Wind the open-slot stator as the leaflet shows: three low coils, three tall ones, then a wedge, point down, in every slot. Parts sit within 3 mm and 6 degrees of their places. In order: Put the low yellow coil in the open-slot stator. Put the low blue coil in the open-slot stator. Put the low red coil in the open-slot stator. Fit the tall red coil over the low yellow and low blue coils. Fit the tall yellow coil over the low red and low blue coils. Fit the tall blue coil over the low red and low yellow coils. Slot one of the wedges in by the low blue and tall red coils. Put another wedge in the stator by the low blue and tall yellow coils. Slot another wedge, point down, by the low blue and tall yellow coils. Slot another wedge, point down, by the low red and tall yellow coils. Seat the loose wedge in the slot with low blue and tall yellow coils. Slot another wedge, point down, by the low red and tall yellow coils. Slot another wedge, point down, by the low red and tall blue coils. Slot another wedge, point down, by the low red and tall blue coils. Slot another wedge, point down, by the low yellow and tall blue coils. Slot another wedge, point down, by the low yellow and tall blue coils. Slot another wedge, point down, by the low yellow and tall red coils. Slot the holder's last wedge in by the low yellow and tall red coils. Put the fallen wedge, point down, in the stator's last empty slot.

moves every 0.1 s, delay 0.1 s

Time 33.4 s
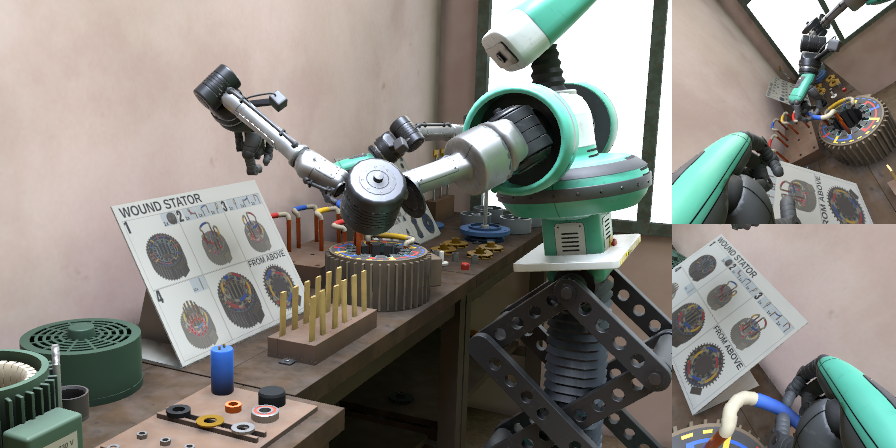C511 R500579694474596494404474496001t518535606i519556608m506545562r490543555l478542550e590541766 L466551638508596528471529409013t518473606i517433608m506457574r490460566l478461560e516554572

hold
R501503500
R501509500
R501519500
R500528500500500499500e500511498
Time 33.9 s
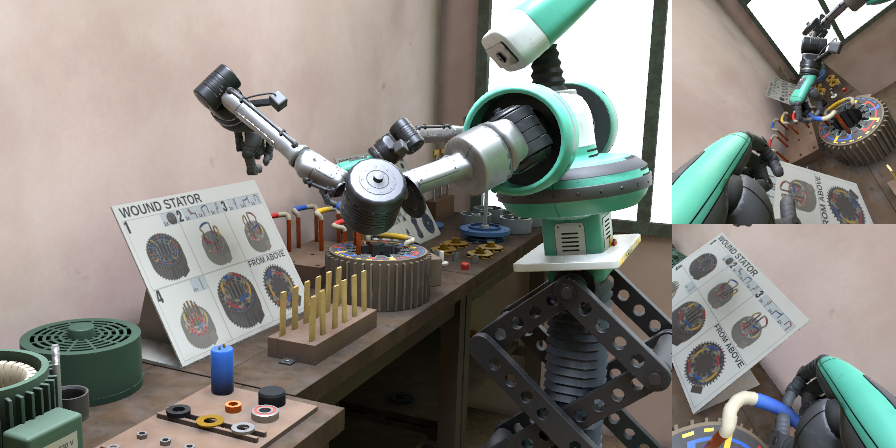C511 R500581694474596494404474496001t518535606i519556608m506545562r490543555l478542550e590542766 L466551638508596528471529409013t518473606i517433608m506457574r490460566l478461560e516554572

R500534499e500513497
R500534500e501515497
R501528499e502514498
R501521500t502514492i503487492e501511498
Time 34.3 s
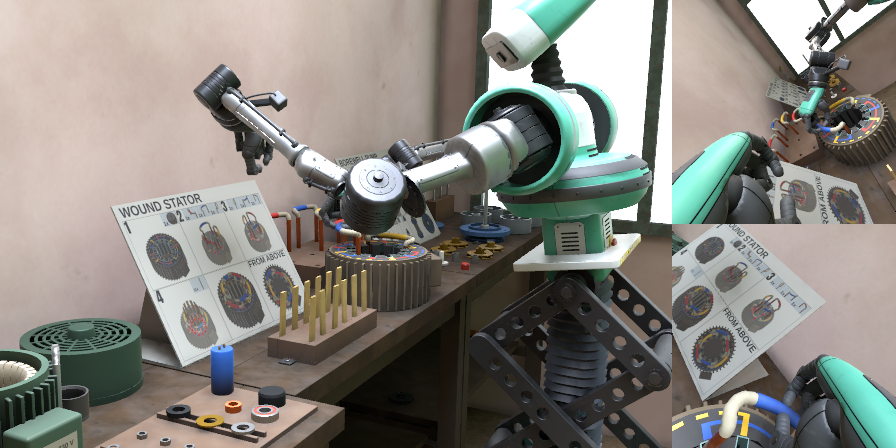C511 R500594694475597494403475496001t518535606i519556608m506545562r490543555l478542550e590548765 L466551638508596528471529409013t518473606i517433608m506457574r490460566l478461560e516554572

R500511500t500505498i501495498e501506499
R500505500t500499500i500501500e500502499
Rt500499500
R501500500t500498500i500502500
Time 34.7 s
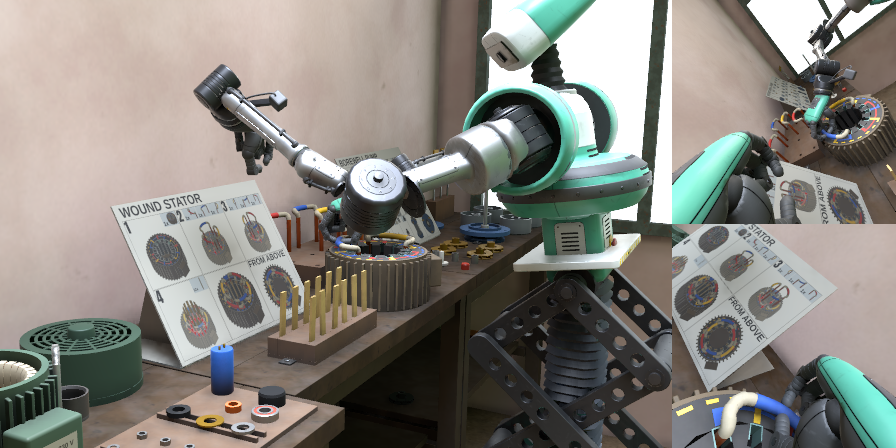C511 R500600694475597494403475496002t518534607i518557608m506545562r490543555l478542550e590551764 L466551638508596528471529409013t518473606i517433608m506457574r490460566l478461560e516554572

Rt500497500i500502500
Rt500494500i499507500m500499502r500499501l500499501
Ri499509499m500499505r500499502l501497503
Ri499506500m500500506r500498506l500499504
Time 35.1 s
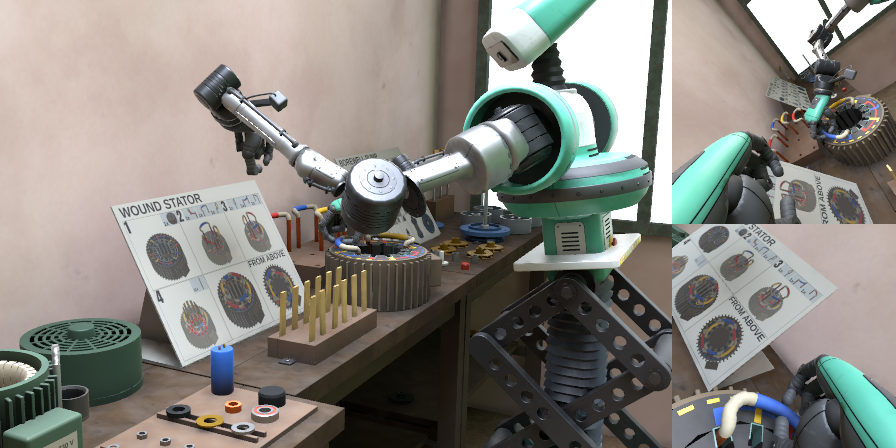C511 R500600694475597494403475496008t518530607i518561608m506545563r490543556l478542551e590551764 L466551638508596528472529409013t518473606i517433608m506457574r490460566l478461560e516554572

R500499500i500502500m500500506r500499504l501499503
R500493500m500500506r500499507l501499505
R500485500m500499505r500499505l501499504
R500471501r500499503l500500504
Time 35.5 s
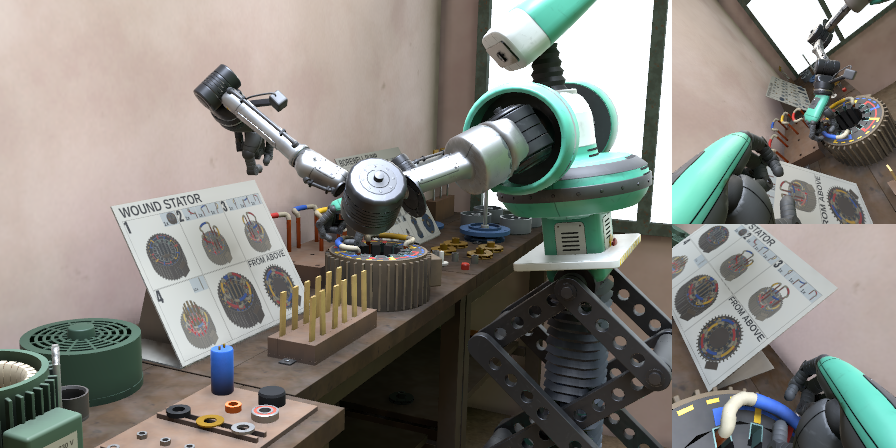C511 R500599694475597494403475496013t518527607i518566608m506544571r490541562l479539556e590550764 L466551638508596528471529409013t518473606i517433608m506457574r490460566l478461560e516554572

R501462503r500500502
R501467511500502501500e505481507
R502480522501505501500
R503491539501509501500
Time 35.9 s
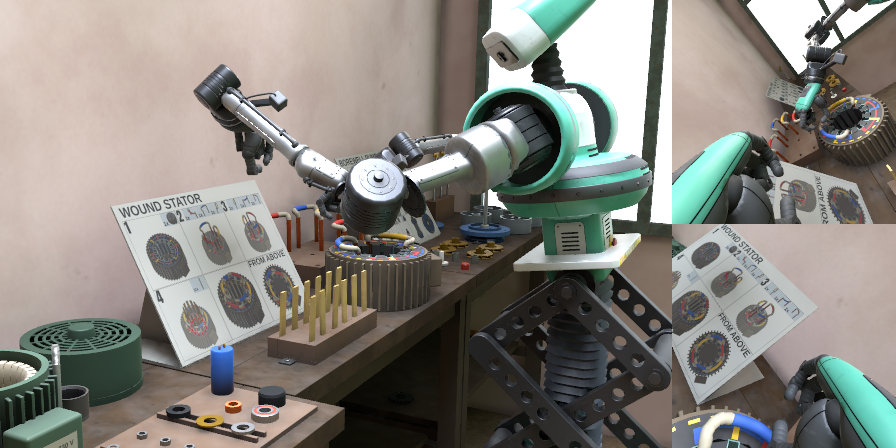C511 R500587696474596495403474497013t518527607i518566608m506543574r490540566l478539559e591544766 L466551638508596528471529409013t518473606i517433608m506457574r490460566l478461560e516554572

R503496552501512501500
R504500561501514501500
R504500563501514501500e530495512
R504499564502514501500e529494510
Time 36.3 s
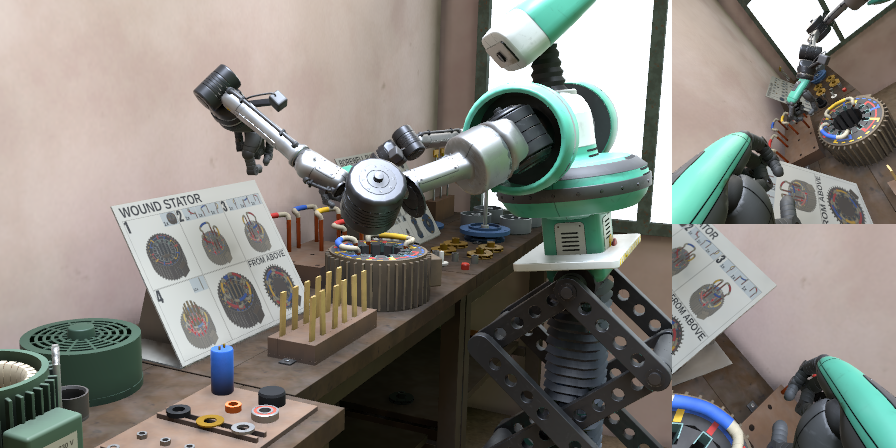C511 R501584716472596500405473512013t518527607i518566608m506543574r490540566l478539560e601543771 L466551638508596528472529409013t518473606i517433608m506457574r490460566l478461560e516554572

R503499564502514501500e526495508
R503499564502515500500e523496506
R504501562502515500500e521498505
R503504555502513501500e516499503
